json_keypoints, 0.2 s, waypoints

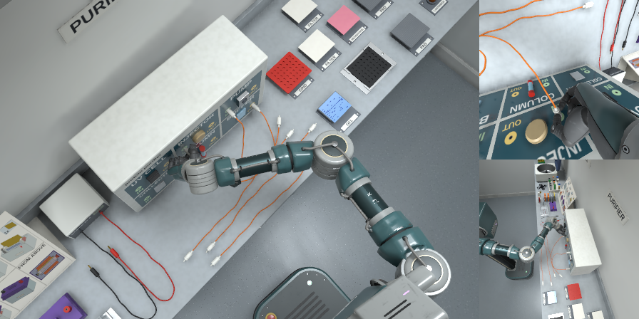R 682 7 197, 75 -47 -46, -9 62 -78, 3, tips 19 34 107, 19 57 108, 7 46 62, -10 43 56, -22 42 50. Base. Camera 292 161 1483, 20 -19 -96, -65 -76 1
{"arm": {"points": [591.3, 63.5, 252.9, 682.6, 0.0, 206.3, 680.6, 14.1, 188.6], "thumb": [19.1, 33.7, 107.2], "index": [18.9, 57.2, 108.2], "middle": [6.5, 45.6, 62.1], "ring": [-10.2, 43.0, 56.1], "little": [-22.3, 41.6, 50.5]}, "base": [0.0, 0.0, 0.000]}

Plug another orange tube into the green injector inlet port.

{"arm": {"points": [593.0, 63.9, 253.3, 684.2, 1.1, 206.0, 682.3, 13.8, 190.0], "thumb": [18.7, 58.5, 89.8], "index": [23.9, 33.8, 88.6], "middle": [6.5, 45.7, 62.2], "ring": [-10.3, 43.0, 56.1], "little": [-22.0, 41.5, 50.4]}, "base": [-0.2, 0.0, 0.000]}
